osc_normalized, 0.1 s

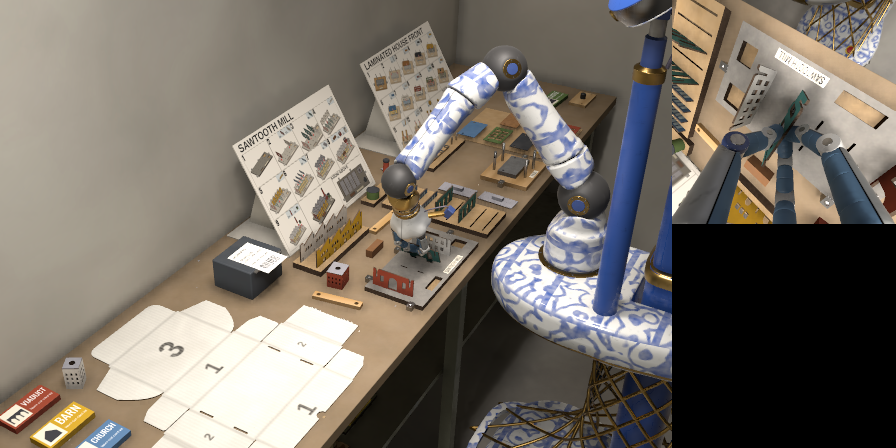R 380 163 48, 0 -43 -90, 0 90 -43, 0, tips 0 -9 146, 5 5 146, -6 5 145. Base. Camera -367 1712 1180, 45 -72 -53, -85 -53 -1

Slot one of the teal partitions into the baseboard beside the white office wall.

[-0.001, -0.002, -0.008, 0.000, 0.000, 0.000, 1.00, 0.000, 0.000, 0.000, 0.000, 0.000, 0.000, 0.000, 0.000, 0.000, 0.000, 0.000, 0.000]
